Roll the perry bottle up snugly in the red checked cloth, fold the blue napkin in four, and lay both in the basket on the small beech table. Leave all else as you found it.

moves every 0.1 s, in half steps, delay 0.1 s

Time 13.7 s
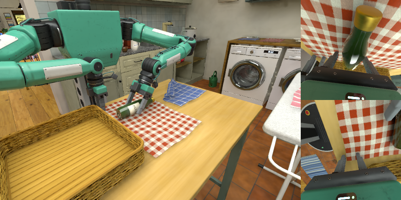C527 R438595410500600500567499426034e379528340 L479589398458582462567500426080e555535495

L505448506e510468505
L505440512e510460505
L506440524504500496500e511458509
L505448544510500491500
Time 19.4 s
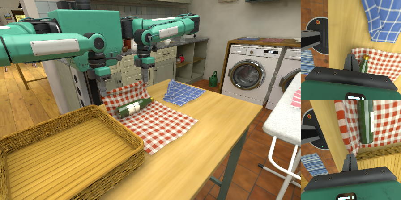C527 R449569397500600500567500426002e378512338 L493570438499600500567501426002e560505502

R551490446 L549490444
R552502444 L552502444
R546510450 L546512450
R537516458 L539518456e496508484
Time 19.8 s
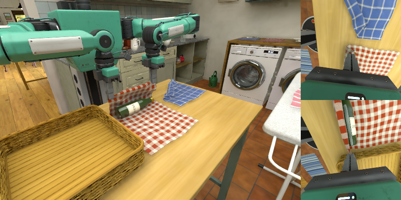C527 R460568385500600500567500426002e380511338 L505568426499600500567501426002e559504500

R530522464e515506502 L533522465e496506484
R525524469 L527522470
R524528473 L522528474
R521534475 L519534477
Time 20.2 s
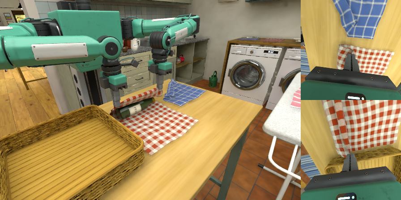C527 R468574376500600500567500426002e383514338 L512574417499600500567500426002e558507496

R518536481 L518538481
R513540485 L516540485
R510544488 L510542488
R509542489 L507542490
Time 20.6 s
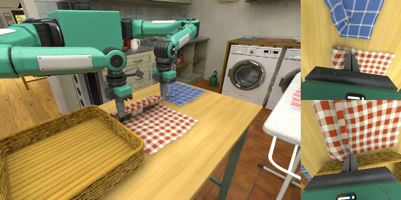C527 R472583372500600500567500426002e385518339 L516583413500600500567500426002e558512494

R506540492 L507540493
R504534496 L504534496
R501520499 L501520499
hold
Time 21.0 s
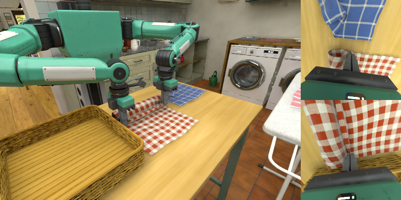C527 R473591371500600500567500426002e386522339 L517591412500600500567500426002e557516493

R499498501
hold
hold
hold
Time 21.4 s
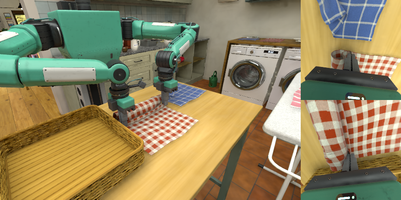C527 R473591371500600500567500426002e386522339 L517591412500600500567500426002e557516493

hold
hold
hold
hold
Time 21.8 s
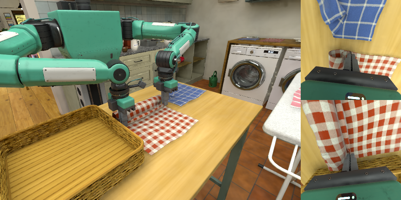C527 R473591371500600500567500426002e386522339 L517591412500600500567500426002e557516493

hold
R499498501500500500524 L499498501500500500524
hold
hold
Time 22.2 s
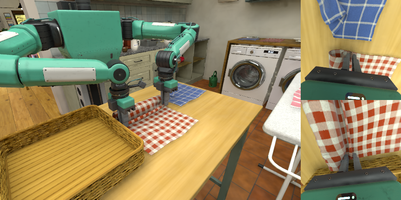C527 R473591371500600500567500426025e386522339 L517591412500600500567500426019e557516493

hold
R500492503 L499492501
R500474506504500496500 L494474500497502503500e501484501
R501456510507500490500 L489456494494502505500
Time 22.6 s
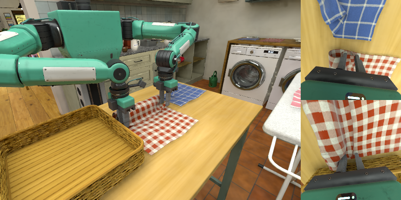C527 R473588371501600501567500426026e385521339 L517589411499600499567500426026e558515493

R501442516512502486500 L482442489493500510500
R502444523516502482500 L470442482490500512500
R504460537521502475500 L449458468485502516500
R504480548524502473500e455516498 L434478457484504521500
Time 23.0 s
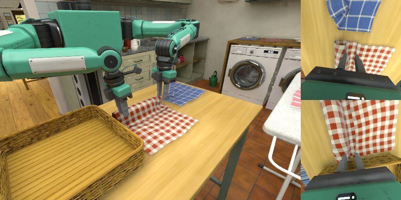C527 R474578375512599511566500425026e380519338 L512578408492599492567500425026e558512495

R505490555527502470500 L429490452482502522500
R505494555527502470500 L427496450481502520500
R505496555527502470500 L426498451482502519500e487528468
R504498548522502474500 L437500458484502518500e487524471
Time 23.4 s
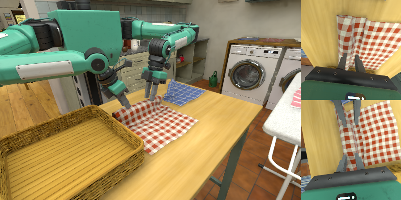C527 R475576386534590529565500424026e370525338 L496577397476595480565500424026e556517489

R500510533514502482500 L457510474490502512500
R499520517507502490500 L481520491495500507500
R500522508 L494522497497500503500
R500516503 L499516501
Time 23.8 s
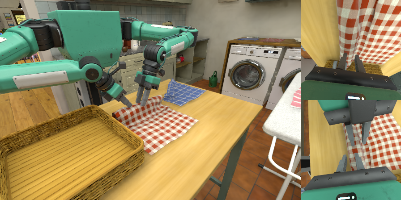C527 R475579392545582536564500423026e364531340 L488580391469591474564500423026e554522485

R499512501 L500510503
hold
L501510501
hold
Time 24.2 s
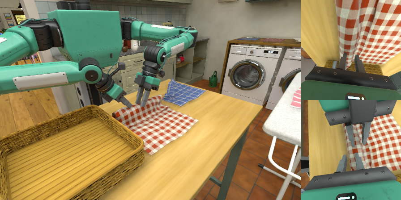C527 R475579392545581536564499423026e363532340 L488580392468591474564500423026e554523485

R503510497500498503500 L500506503
R512508486 L500492503501498499500
R525508469501498504500 L501484501
R545508448 L503482500500498500500
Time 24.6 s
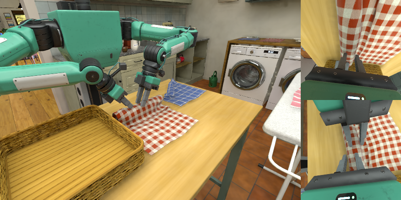C527 R477579390545581537564499423026e364532340 L488579392469591474565500424026e554523485

R554506437500498503500 L503488500
R552502441 L501500501
R540504452e535496500 L500512503
R522510471 L499520501
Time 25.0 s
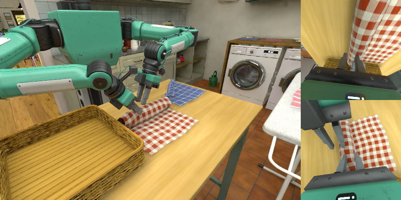C527 R489579376544581538565501424026e373532340 L489579392469591474565500424026e554522485

R506506489 L503516497
R499494499 L507508490
R499486499 L518508478
R501484499 L534508460
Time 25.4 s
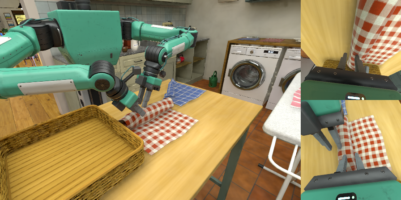C527 R490578375544582538565500424026e374531340 L491580389469591473565500424026e553523484

R500488500 L546510447e487504471
L551512437e483504464
R499498501 L551510437e482508465
R500506503 L542504451500500500500e483510470
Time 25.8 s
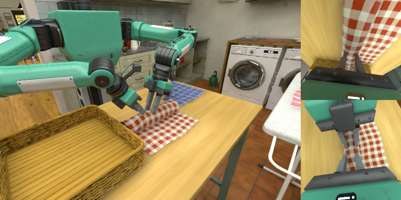C527 R490576375543582538565500424026e374530339 L502580376469591474565501424026e551523478

R500514503 L528506469e487506477
R500518503 L516510485
R501516499 L506506495
R507508490 L501494501
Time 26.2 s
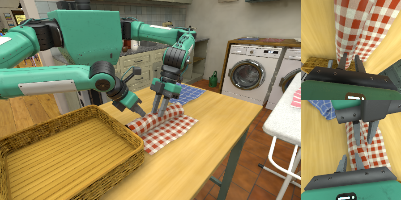C527 R490579375544582538565500424026e374531340 L506580371468591473565500424026e549523475

R518506478 L500486503
R534506460 L500482500
R548508445 L500486500
R555508436
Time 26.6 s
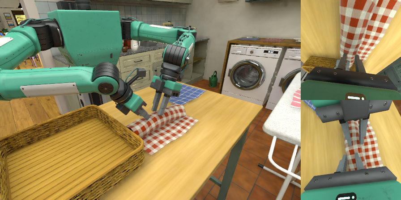C527 R497579367544581538565500424026e380532340 L506577371469591474565500424026e549522475

R552508439 L499500501
R543504452499502501497 L499508501
R527510467 L499514501
R514512482 L499518501
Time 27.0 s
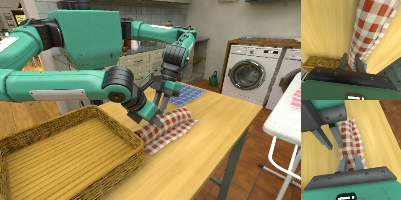C527 R506579357544581538565500424024e388532342 L506578371469591473565500424026e549522475

R505506493 L501516499
R499496499 L509508492
R499486501 L519504480
R499484501497500500503 L534506460
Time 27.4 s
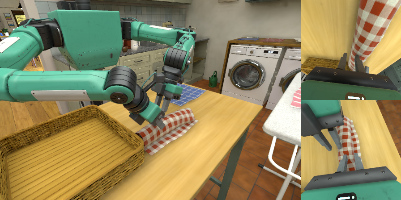C527 R507578355544582538565501424024e390532342 L507580370469591473565500424026e549524475

R500488500 L548508445e472502455
R500494500500500500500 L554510437
R500500500 L552512439
R500508500 L540510452
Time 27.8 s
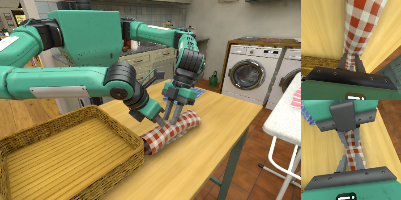C527 R507577355544582537565500424026e390531342 L519580356468591473565500424026e542524464

R500514503 L528506469
R500518503 L516510485
R503516497 L507508496
R510508491 L501496501
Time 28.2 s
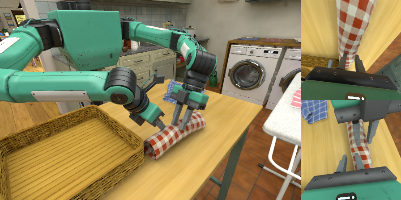C527 R507580354544582537565500424026e390532342 L523579351468591474565501424026e538524459

R521504478 L500486503
R537504458 L501482501
R548506445 L501484501
R549508441
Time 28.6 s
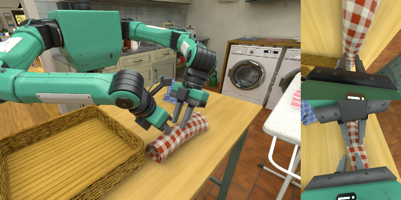C527 R515579346544581537565500424026e399532344 L523577351469591474565500424026e538523459

R542510448
R527508467
R513498485499500501497
R503484494
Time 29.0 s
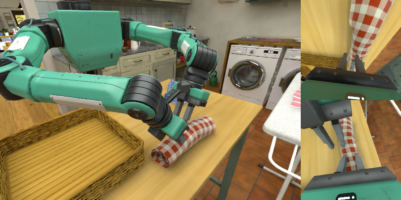C527 R521579338544582538565501424024e409531348 L523577351469591474565500424026e538523459

R501474499
R499478501
hold
hold
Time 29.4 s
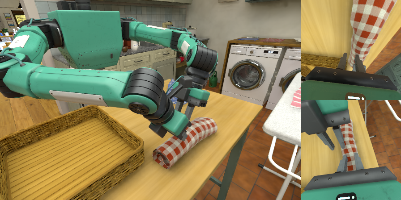C527 R522576338543582538565500424024e409529347 L523577351469591474565500424026e539523459

R500498503500500500503
hold
R499498501
R499498501
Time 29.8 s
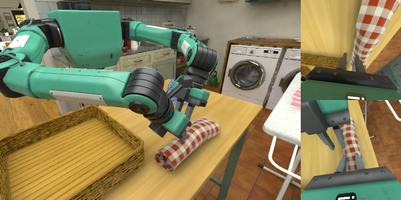C527 R522576338543582538565500424027e409529347 L523577351469591474565500424026e539523459

hold
hold
hold
hold
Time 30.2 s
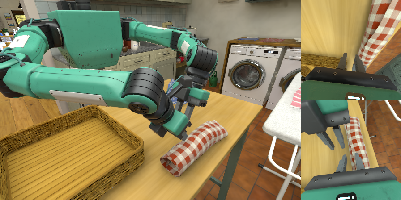C527 R522576338543582538565500424027e409529347 L523577351469591474565500424026e539523459

hold
R501494516497500503538 L508494520500500497539e509494510
R506490533494500505500 L518488540502500496500e524486529
R510482553491500508500 L535482568506498495500
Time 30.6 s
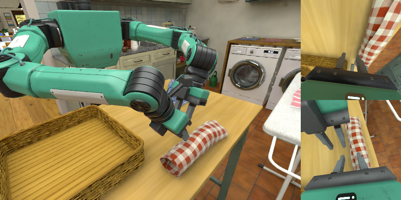C527 R522575341542583536565500424061e409528347 L525576355470592474565499424056e542521463

R514480569490498509500 L544480590507498493500
R516480580490498512500e528474510 L551480600509498492500
R516486583488498514500e536470513 L553486606509498492500e544480584
R516494586488498514500 L555494610509500492500e540486585
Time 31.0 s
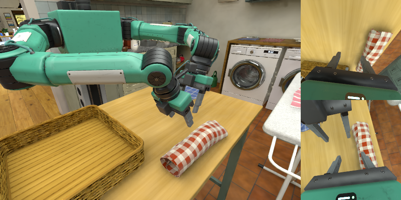C527 R525572355535589530566500425065e412524348 L534572372476595478566500425065e550518475

R517504587488498514500 L556502614510500491500e535490585
R517510587487498515500 L555508613510498491500e529494588
R516512586487498515500 L556514611510498491500e523494585
R515512587487498512500 L556516611510498491500e519496589
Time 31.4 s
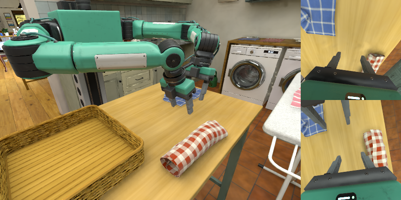C527 R530574376523595521567500426065e424518354 L548574400484598485567500426065e560514501

R516514586487498512500 L556514611510498491500e513498586
R516514586488498514500 L555512613510498491500e509496587
R516512586488498514500 L555512613509498489500e505494585
R513516586487498515500 L555516613510498491500e501500584
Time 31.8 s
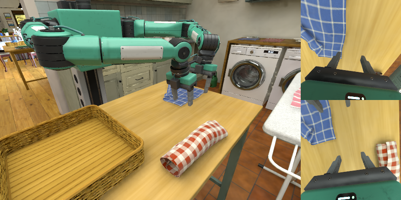C527 R533577393514598513568500427065e434515361 L560577422490599491569500427065e562513517

R518510584487498512500 L555512607510500491500e497496576
R515512581487498512500 L551510603507500490500
R511510571490500512500 L545510594507498490500
R508506553493500510500 L532508571507498493500
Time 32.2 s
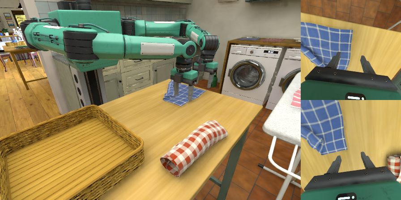C527 R538580413502600502569500428065e450514377 L573581448498600498569500428065e560513540

R504504534496498504500 L521504543
R501502516 L509500519503500497500
R497500503500500500500
hold
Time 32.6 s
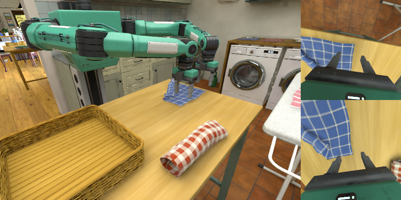C527 R539581417500600500570500428065e453514381 L576581454500600500570500428065e559513544

hold
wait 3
R496496498 L496496498
hold
hold
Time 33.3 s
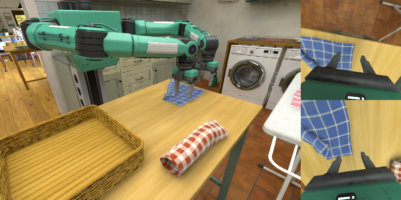C527 R538581417500600500570500428065e452514381 L576581453500600500570500428065e559513544

L497498500
hold
R497506503500500500469 L499506501500500500469
R494520505 L497518503
R493532510 L497532506500498500500
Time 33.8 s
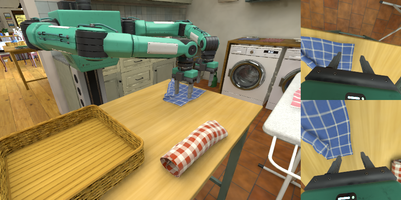C527 R538582417500600500570500428052e453515381 L576583453500600500570500428050e559513544

R491542511500498500500 L497542506
R493542510 L497542506e500510497
R495534507 L498534504e502506490
R496526504 L497524503
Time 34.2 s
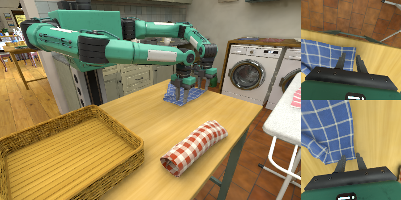C527 R537592419500600500570500429034e453520383 L576592455500600500570500429034e559516543

R496522501 L496520501
R497512500 L497514500
R497504500
hold
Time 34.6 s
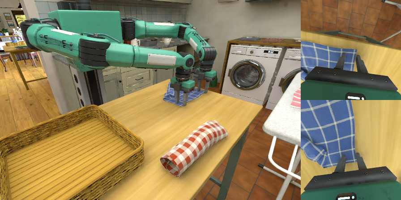C527 R537595420500600500570500429034e453522383 L576595455500600500570500429034e559516543

hold
R497504500500500500492 L499506501500500500492
L499504501
L497504500499500499492
R499504499499500499492
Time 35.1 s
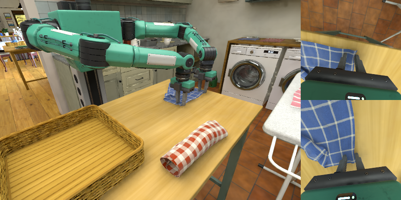C527 R537595420500600501570501429026e453522383 L576595455500600501570501429026e559516543

L499504499499500501492
R499504499500500500492
L499504501500500500496
R499504499500500500496 L499504501
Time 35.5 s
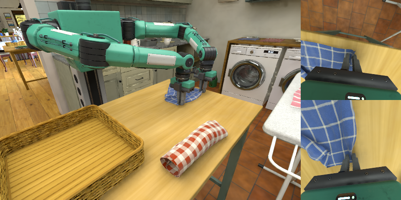C527 R537595420500600500570500429010e453522383 L576595455499600500570501429010e559517543

L499504501499500499497
R497504500499500499497
hold
hold
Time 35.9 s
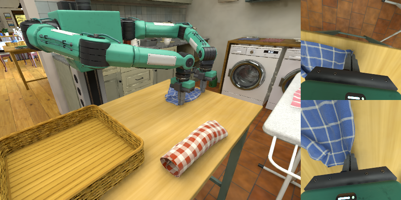C527 R537595420500600500570500429002e453522383 L576595455500600500570500429002e559517543

R486486499 L487486501
R475466496 L476466500
R465444494 L465444497
R456432497 L458430495
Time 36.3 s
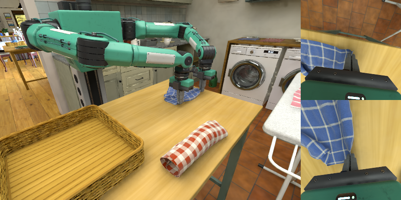C527 R535592419500600500570500429002e451520380 L574592455500600500570500429002e559516544

R448428496 L449428495
R441430495500502503500 L442428493
R429430494 L431430490501502501500e505476490
R418432494501502501500 L421432491e502474485
